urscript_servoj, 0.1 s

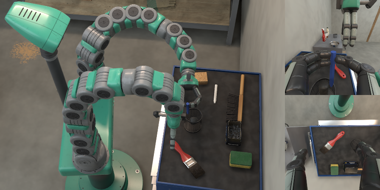R joints 7 1 1 20 -3 33 -90, 454 -279 1185, 0 0 -100, 14 99 0, 126, tips 0 -75 146, 12 74 147, -12 74 147. L joints -37 4 36 22 13 19 -10, 525 -151 1172, -8 -98 -18, -99 9 -5, 6, tips 0 13 128, 12 -10 130, -12 -10 130. Camera 387 -1143 2661, -3 58 -81, 100 -2 -5
servoj([0.1239, 0.0156, 0.0218, 0.3404, -0.0439, 0.5778, -1.5632]) # right
rq_move(0) # right
set_thumb([0.000, -0.075, 0.146]) # right
set_index([0.012, 0.074, 0.147]) # right
set_middle([-0.012, 0.074, 0.147]) # right
servoj([-0.6505, 0.0673, 0.6301, 0.3901, 0.2194, 0.3306, -0.1683]) # left
rq_move(242) # left
set_thumb([0.000, 0.013, 0.128]) # left
set_index([0.012, -0.010, 0.130]) # left
set_middle([-0.012, -0.010, 0.130]) # left

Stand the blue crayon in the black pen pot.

servoj([-0.6251, 0.0727, 0.6317, 0.3996, 0.2280, 0.3225, -0.2067]) # left
rq_move(255) # left
set_thumb([0.000, 0.004, 0.123]) # left
set_index([0.012, -0.002, 0.126]) # left
set_middle([-0.012, -0.002, 0.125]) # left
